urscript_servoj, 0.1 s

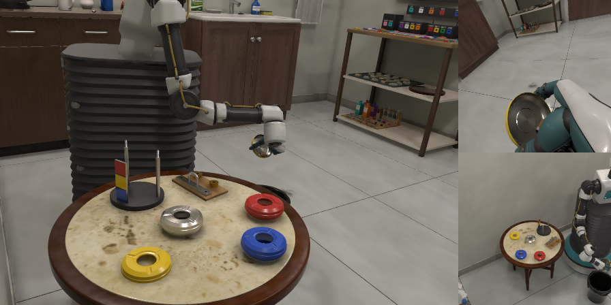R joints 20 10 84 66 -74 -15, 461 -95 477, -35 69 -63, 91 41 -6, 91, tips 15 -6 124, 23 100 125, 6 99 126, -10 43 56, -22 42 50. Torso joints 138. Base. Camera 8 -1468 1030, 21 90 -38, 98 -20 6
servoj([0.3481, 0.1668, 1.4664, 1.1520, -1.2925, -0.2639])
rq_move(14)
set_thumb([0.015, -0.006, 0.124])
set_index([0.023, 0.100, 0.125])
set_middle([0.006, 0.099, 0.126])
set_ring([-0.010, 0.043, 0.056])
set_little([-0.022, 0.042, 0.050])
set_torso([0.138])
set_base([0.000, 0.000, 0.0000])

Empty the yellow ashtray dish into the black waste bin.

servoj([0.3861, 0.1834, 1.3106, 1.3471, -1.2890, -0.2027])
rq_move(53)
set_thumb([0.016, 0.017, 0.126])
set_index([0.022, 0.086, 0.127])
set_middle([0.006, 0.089, 0.126])
set_ring([-0.010, 0.042, 0.056])
set_little([-0.022, 0.042, 0.051])
